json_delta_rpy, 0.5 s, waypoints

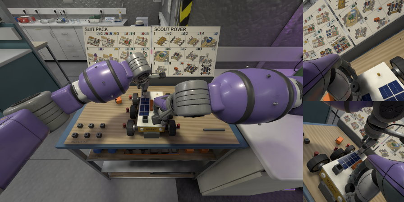R 427 -35 966, 0 0 -100, 94 35 0, 26, tips 14 26 124, 23 67 125, 5 65 125, -10 43 57. L 598 37 956, 0 0 -100, -100 -9 0, 31, tips 15 -24 124, 24 -69 125, 7 -70 125, -10 -40 65. Base. Head 0 45. Camera 166 0 1323, 71 0 -70, 0 -100 0

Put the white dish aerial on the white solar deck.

{"right": {"position": {"x": -18.9, "y": -29.0, "z": 43.4}, "rotation": {"roll": -0.1, "pitch": 0.1, "yaw": 0.0}, "grip": 0.41, "thumb": {"thumb_x": 1.0, "thumb_y": -6.0, "thumb_z": 0.0}, "index": {"index_x": 0.0, "index_y": 6.0, "index_z": 0.0}, "middle": {"middle_x": 1.0, "middle_y": 9.0, "middle_z": 0.0}, "ring": {"ring_x": 0.0, "ring_y": -1.9, "ring_z": 8.3}}, "left": {"position": {"x": 0.0, "y": -0.1, "z": 0.1}, "thumb": {"thumb_x": 0.5, "thumb_y": -0.5, "thumb_z": -0.3}, "index": {"index_x": 0.0, "index_y": -0.1, "index_z": 0.0}, "middle": {"middle_x": 0.0, "middle_y": 0.2, "middle_z": 0.0}, "ring": {"ring_x": 0.0, "ring_y": 0.0, "ring_z": 0.1}}, "base": {"forward": 0.2, "left": -0.2, "turn_left": 0.0}}
